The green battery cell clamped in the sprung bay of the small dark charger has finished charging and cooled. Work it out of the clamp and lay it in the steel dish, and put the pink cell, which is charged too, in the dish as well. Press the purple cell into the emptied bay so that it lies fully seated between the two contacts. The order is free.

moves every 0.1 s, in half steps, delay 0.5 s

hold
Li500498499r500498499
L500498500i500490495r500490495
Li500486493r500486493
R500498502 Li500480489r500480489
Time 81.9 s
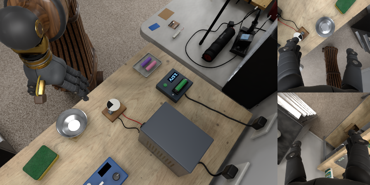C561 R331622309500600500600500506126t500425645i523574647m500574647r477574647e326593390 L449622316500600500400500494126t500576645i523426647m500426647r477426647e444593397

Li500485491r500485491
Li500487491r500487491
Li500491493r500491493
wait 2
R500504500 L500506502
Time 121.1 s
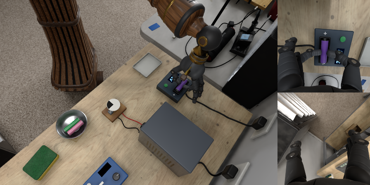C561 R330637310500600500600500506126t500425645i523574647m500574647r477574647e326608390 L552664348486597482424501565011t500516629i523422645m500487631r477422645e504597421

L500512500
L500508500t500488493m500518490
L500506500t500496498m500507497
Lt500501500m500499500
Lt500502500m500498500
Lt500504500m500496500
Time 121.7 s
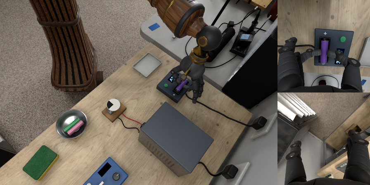C561 R330637310500600500600500506126t500425645i523574647m500574647r477574647e326608390 L552664348486597482424501565011t500516629i523422645m500487631r477422645e504598422

Lt500504500m500496500
Lt500504500m500496500
L500502502t500504501
L500500502m500497501
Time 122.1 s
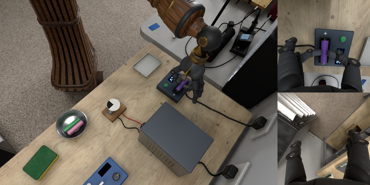C561 R331637310500600500600500506126t500425645i523574647m500574647r477574647e326608390 L552665348485597483424500565012t500517629i523422645m500487631r477422645e504598422

L498490500t500503501
L498476498t500507502i500494497m500494501r500494497
L496458500t500512500i500486492m500487500r500485492
L494446506500500498500t500515506i500483490m500480509r500483490
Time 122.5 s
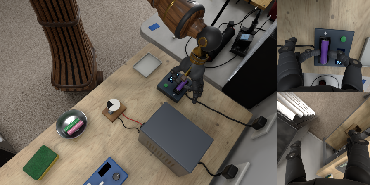C561 R331637310500600500600500506126t500425645i523574647m500574647r477574647e326608390 L552665348485597483424500565019t500520628i523422645m500483630r477422645e504598422

L492448512496500494500t500519513i500485490m500480514r500485490
L487456518490500490500t500526515i500489491m500478513r500489492
L483464521487500485500t500527510i500493494m500475507r500492494
L479470521485500483500t500530505i500495496m500472503
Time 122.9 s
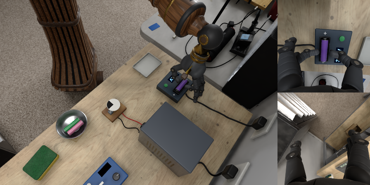C561 R331637309500600500600500506126t500425645i523574647m500574647r477574647e326608390 L552660348485597483424500565031t500526630i523416643m500477631r477416642e505599424

L475472521481500481500t500519502m500477501r500498498
R500500500 L471470525479500477500t500511500i500499499
L467468529479500477500t500506499
L469470527481500479500m500499500r500498498
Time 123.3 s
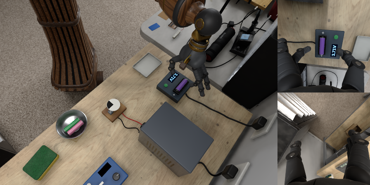C561 R331637309500600500600500506126t500425645i523574647m500574647r477574647e326608390 L549650351494597477424511564086t500552644i523401632m500449646r477399631e510605438

L473474523483502483500i500497497r500497497
L479480515486502487500
L486488509492500492500i500496496
R500500500 L492494504
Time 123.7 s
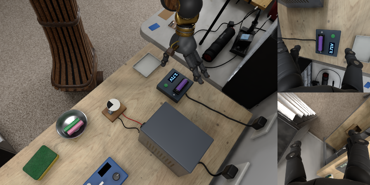C561 R331637309500600500600500506126t500425645i523574647m500574647r477574647e326608390 L543644356511592463428533561126t500572646i523399631m500426647r477399631e519602461

Li500496496
R500498502 L500498502500502500500i500496496
R502498500 L504500502
L502500502500500500500
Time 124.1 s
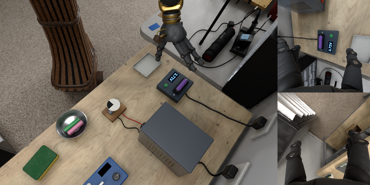C561 R331637309500600500600500506126t500425645i523574647m500574647r477574647e326608390 L538639359521586454433547557126t500575645i523400632m500426647r477399631e527585472

R502500500
hold
hold
hold
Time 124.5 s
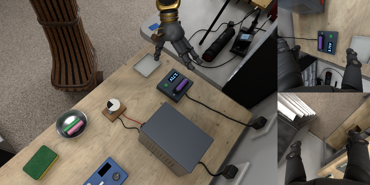C561 R331637310500600500600500506126t500425645i523574647m500574647r477574647e326608390 L538639360520586454433547558126t500576645i523400632m500426647r477399631e527583472

hold
hold
hold
hold
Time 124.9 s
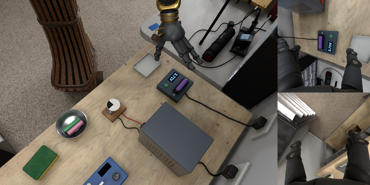C561 R331637309500600500600500506126t500425645i523574647m500574647r477574647e326608390 L538639360521586454433547558126t500576645i523400632m500426647r477399631e527583472

hold
hold
hold
hold
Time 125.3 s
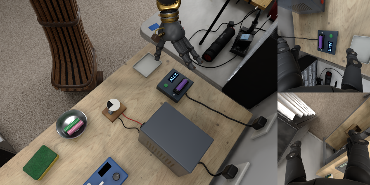C561 R331637309500600500600500506126t500425645i523574647m500574647r477574647e326608390 L538639360521586454433547558126t500576645i523400632m500426647r477399631e527583472

hold
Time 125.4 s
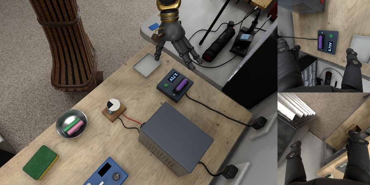C561 R331637309500600500600500506126t500425645i523574647m500574647r477574647e326608390 L538639360521586454433547558126t500576645i523400632m500426647r477399631e527583472

hold
hold
hold
hold
hold
hold
hold
hold
hold
hold
R498498504 L500498502
hold
hold
hold
hold
R498498500
hold
hold
hold
hold
hold
hold
hold
L500498502
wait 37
R500500500
L500500500
hold
hold
hold
hold
hold
hold
hold
hold
hold
hold
hold
hold
hold
R500498502
hold
R500498502 L500498502
R498500498 L498500496
hold
hold
R500498502 L500498502
hold
L502498504
hold
hold
L498500500
hold
hold
hold
hold
hold
hold
hold
hold
hold
hold
hold
hold
hold
hold
hold
hold
hold
hold
hold
hold
R500498502 L500498502
R502500498 L502500502
hold
hold
R500498502
hold
R498500502 L498498498
R498500502
L500500500
hold
hold
hold
hold
hold
hold
hold
hold
hold
hold
hold
hold
hold
hold
hold
L500498502
hold
R500498500 L500498502
R498500498 L498500496
hold
R498500500
L500498502
done
